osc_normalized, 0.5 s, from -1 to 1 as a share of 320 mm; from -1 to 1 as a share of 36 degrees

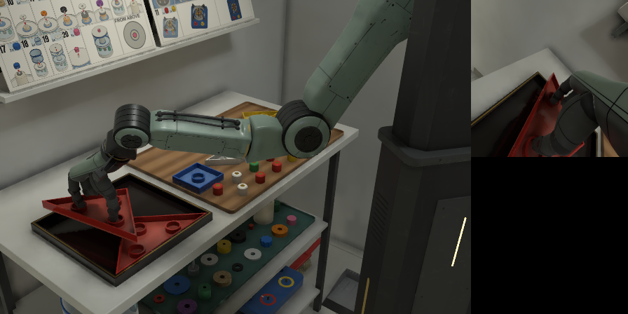R 194 643 67, 4 -4 -100, 67 74 0, 49, tips 20 10 149, 20 103 150, 8 54 76, -14 52 68. Base. Camera -795 565 718, 85 -21 -48, -23 -97 1

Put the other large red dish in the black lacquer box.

[-0.110, 0.091, -0.016, -0.008, -0.007, -0.255, 0.41, 0.000, 0.000, 0.000, 0.000, 0.000, 0.000, 0.000, 0.000, 0.000, 0.000, 0.000, 0.000, 0.000, 0.000, 0.000]
